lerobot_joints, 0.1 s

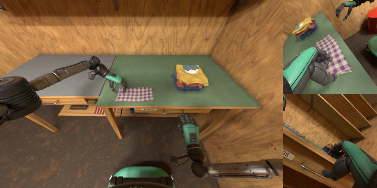R joints 54 62 -122 116 -70 -91 132, 392 -224 784, 84 1 -55, 55 -1 84, 47, tips 15 16 124, 21 78 125, 4 78 125, -13 78 121, -27 80 109. L joints 84 32 -90 52 127 -71 -78, 579 149 840, -11 -6 -99, -3 100 -5, 37, tips 15 -21 124, 21 -73 125, 4 -73 125, -13 -73 121, -27 -75 109. Torso joints 243. Base. Head 0 40. Camera 139 0 1294, 68 0 -74, 0 -100 0
{"right_j1.pos": 54.5, "right_j2.pos": 62.0, "right_j3.pos": -121.6, "right_j4.pos": 116.3, "right_j5.pos": -69.6, "right_j6.pos": -91.1, "right_j7.pos": 132.4, "right_grip.pos": 49, "right_thumb_x.pos": 15.0, "right_thumb_y.pos": 16.1, "right_thumb_z.pos": 124.2, "right_index_x.pos": 21.1, "right_index_y.pos": 77.5, "right_index_z.pos": 125.4, "right_middle_x.pos": 4.0, "right_middle_y.pos": 77.9, "right_middle_z.pos": 125.2, "right_ring_x.pos": -12.8, "right_ring_y.pos": 78.3, "right_ring_z.pos": 121.4, "right_little_x.pos": -27.4, "right_little_y.pos": 80.0, "right_little_z.pos": 109.4, "left_j1.pos": 84.1, "left_j2.pos": 32.0, "left_j3.pos": -90.4, "left_j4.pos": 52.4, "left_j5.pos": 127.3, "left_j6.pos": -70.8, "left_j7.pos": -77.6, "left_grip.pos": 39, "left_thumb_x.pos": 14.8, "left_thumb_y.pos": -20.6, "left_thumb_z.pos": 124.1, "left_index_x.pos": 20.9, "left_index_y.pos": -72.8, "left_index_z.pos": 125.4, "left_middle_x.pos": 3.9, "left_middle_y.pos": -73.1, "left_middle_z.pos": 125.0, "left_ring_x.pos": -12.7, "left_ring_y.pos": -73.3, "left_ring_z.pos": 121.5, "left_little_x.pos": -27.1, "left_little_y.pos": -75.2, "left_little_z.pos": 109.4, "t1.pos": 242.9, "forward.pos": 0.0, "left.pos": 0.0, "turn_left.pos": 0.0, "pan.pos": 0.0, "tilt.pos": 40.2}

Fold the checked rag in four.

{"right_j1.pos": 49.9, "right_j2.pos": 57.7, "right_j3.pos": -120.4, "right_j4.pos": 107.7, "right_j5.pos": -72.6, "right_j6.pos": -95.3, "right_j7.pos": 136.0, "right_grip.pos": 48, "right_thumb_x.pos": 15.0, "right_thumb_y.pos": 15.9, "right_thumb_z.pos": 124.2, "right_index_x.pos": 21.0, "right_index_y.pos": 76.8, "right_index_z.pos": 125.3, "right_middle_x.pos": 4.0, "right_middle_y.pos": 77.9, "right_middle_z.pos": 125.2, "right_ring_x.pos": -12.8, "right_ring_y.pos": 77.5, "right_ring_z.pos": 121.4, "right_little_x.pos": -27.3, "right_little_y.pos": 79.3, "right_little_z.pos": 109.4, "left_j1.pos": 82.9, "left_j2.pos": 31.0, "left_j3.pos": -90.1, "left_j4.pos": 50.7, "left_j5.pos": 127.0, "left_j6.pos": -71.3, "left_j7.pos": -80.1, "left_grip.pos": 39, "left_thumb_x.pos": 14.9, "left_thumb_y.pos": -20.4, "left_thumb_z.pos": 124.2, "left_index_x.pos": 20.9, "left_index_y.pos": -72.5, "left_index_z.pos": 125.4, "left_middle_x.pos": 3.9, "left_middle_y.pos": -73.2, "left_middle_z.pos": 125.0, "left_ring_x.pos": -12.7, "left_ring_y.pos": -73.3, "left_ring_z.pos": 121.4, "left_little_x.pos": -27.1, "left_little_y.pos": -75.3, "left_little_z.pos": 109.4, "t1.pos": 242.7, "forward.pos": -0.1, "left.pos": 0.0, "turn_left.pos": 0.0, "pan.pos": 0.1, "tilt.pos": 40.2}
